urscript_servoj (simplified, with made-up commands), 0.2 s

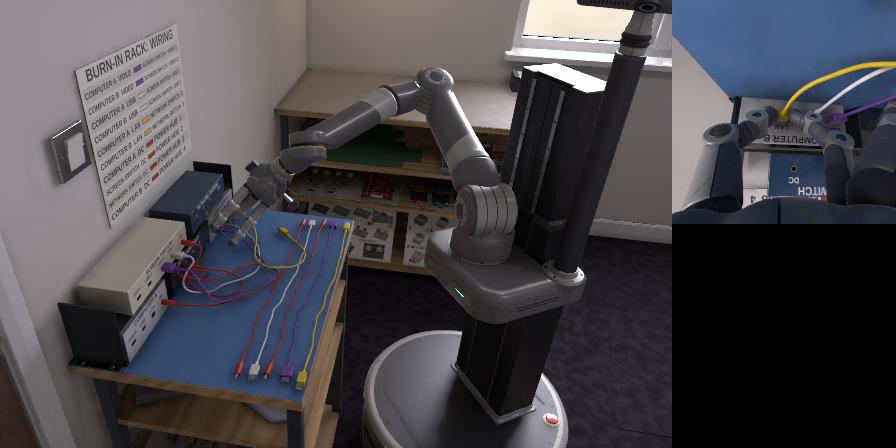R joints 103 64 90 122 -124 57 -41, 573 -364 38, 62 -34 -71, 47 88 -1, 13, tips 0 -20 175, 30 125 156, 0 16 177, -30 126 156. Torso joints 534. Base. Camera 811 856 756, -34 -78 -52, -92 38 3
servoj([1.7974, 1.1105, 1.5714, 2.1374, -2.1665, 1.0002, -0.7071])
rq_move(233)
set_thumb([0.000, -0.020, 0.175])
set_index([0.030, 0.125, 0.156])
set_middle([0.000, 0.016, 0.177])
set_ring([-0.030, 0.126, 0.156])
set_torso([0.534])
set_base([0.000, 0.000, 0.0000])

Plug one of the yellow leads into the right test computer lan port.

servoj([1.8117, 1.0991, 1.5878, 2.1506, -2.1523, 1.0040, -0.7095])
rq_move(234)
set_thumb([0.000, -0.019, 0.175])
set_middle([0.000, 0.015, 0.177])
set_ring([-0.030, 0.126, 0.155])
set_base([0.000, 0.000, 0.0001])
